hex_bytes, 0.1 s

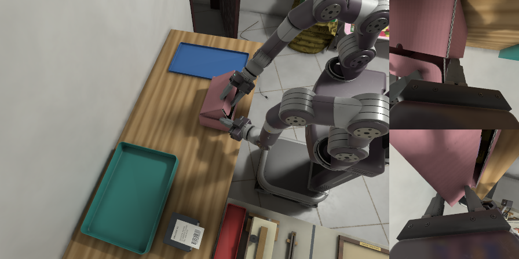R 53 881 545, -62 67 -41, 78 57 -25, 50. L 29 939 471, -71 37 60, -64 0 -77, 0. Base. Camera 1056, -10 90 42, 99 11 0

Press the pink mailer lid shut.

8148458177E180F8189B9800800800800800800FFF800800800
